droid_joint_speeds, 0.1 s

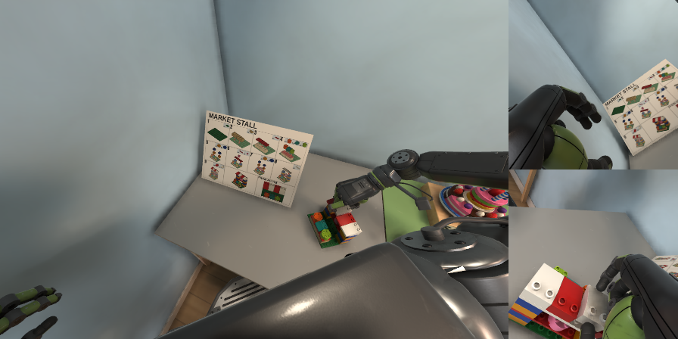R joints 29 104 -69 112 142 -50 -107, 239 -382 109, 0 8 -100, 13 99 8, 27, tips 17 18 107, 16 76 108, 6 45 63, -10 42 56, -22 42 50. L joints 54 133 -110 135 23 58 29, 198 302 271, 55 -54 -64, -45 46 -77, 42, tips 15 -18 124, 24 -76 126, 6 -75 125, -10 -40 66, -21 -39 59. Torso joints 412. Base. Head -19 51. Camera 91 -26 636, 60 -21 -77, -32 -95 0

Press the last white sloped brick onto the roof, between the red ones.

[0.00, 0.00, 0.00, 0.00, 0.00, 0.00, 0.00, 0.87, 0.000, 0.000, 0.000, 0.000, 0.000, 0.000, 0.000, 0.000, 0.000, 0.000, 0.000, 0.000, 0.000, 0.000, 0.000, 0.00, 0.00, 0.00, 0.00, 0.00, 0.00, 0.00, 0.56, 0.000, 0.000, 0.000, 0.000, 0.000, 0.000, 0.000, 0.000, 0.000, 0.000, 0.000, 0.000, 0.000, 0.000, 0.000, 0.000, 0.000, 0.000, 0.00, 0.00, 0.00]
